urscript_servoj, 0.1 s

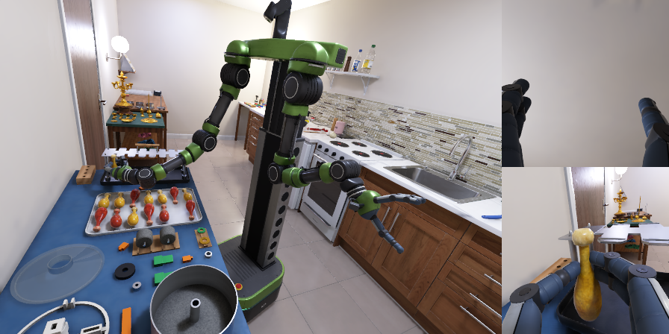R joints -5 20 50 75 54 25, 638 -402 126, 5 -100 0, -100 -5 0, 9, tips 0 -13 144, 12 11 146, -12 16 146. L joints 78 -8 131 1 -69 -1, 192 731 341, 22 97 8, 2 8 -100, 126, tips 0 75 145, 12 -74 147, -12 -74 147. Torso joints 674. Base. Camera 864 795 652, -65 -66 -39, -75 65 15
servoj([-0.0801, 0.3537, 0.8769, 1.3131, 0.9441, 0.4290]) # right
rq_move(236) # right
set_thumb([0.000, -0.013, 0.144]) # right
set_index([0.012, 0.011, 0.146]) # right
set_middle([-0.012, 0.016, 0.146]) # right
servoj([1.3655, -0.1382, 2.2864, 0.0149, -1.1972, -0.0122]) # left
rq_move(0) # left
set_thumb([0.000, 0.075, 0.145]) # left
set_index([0.012, -0.074, 0.147]) # left
set_middle([-0.012, -0.074, 0.147]) # left
set_torso([0.674])
set_base([0.000, 0.000, 0.0000])

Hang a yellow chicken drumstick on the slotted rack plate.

servoj([-0.0701, 0.3420, 0.8957, 1.3123, 0.9255, 0.4194]) # right
rq_move(255) # right
set_thumb([0.000, 0.005, 0.136]) # right
set_index([0.012, -0.006, 0.137]) # right
set_middle([-0.012, -0.006, 0.136]) # right
servoj([1.3645, -0.1381, 2.2859, 0.0136, -1.1969, -0.0114]) # left
set_base([0.000, 0.000, -0.0005])
